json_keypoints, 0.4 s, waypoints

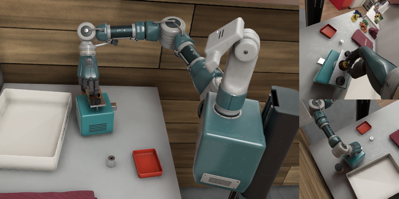R 524 -254 171, 0 2 -100, -39 92 2, 3, tips 9 36 121, 24 60 126, 6 48 121, -10 43 56, -22 41 51. Base. Camera 184 780 953, 9 -80 -59, -98 -19 11
{"arm": {"points": [524.0, -256.3, 290.7, 528.0, -264.1, 170.5, 519.1, -243.1, 171.0], "thumb": [8.5, 36.1, 121.1], "index": [23.9, 60.2, 125.8], "middle": [5.9, 47.7, 120.6], "ring": [-9.9, 43.1, 55.7], "little": [-21.9, 41.4, 50.7]}, "base": [0.0, 0.0, 0.000]}

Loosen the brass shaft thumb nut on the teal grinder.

{"arm": {"points": [521.0, -260.6, 290.3, 523.6, -268.2, 170.2, 515.7, -249.6, 170.5], "thumb": [16.2, 41.5, 120.4], "index": [22.7, 54.9, 123.5], "middle": [6.0, 54.4, 123.4], "ring": [-9.9, 42.1, 57.7], "little": [-20.9, 39.5, 52.7]}, "base": [-0.1, 0.0, -0.001]}
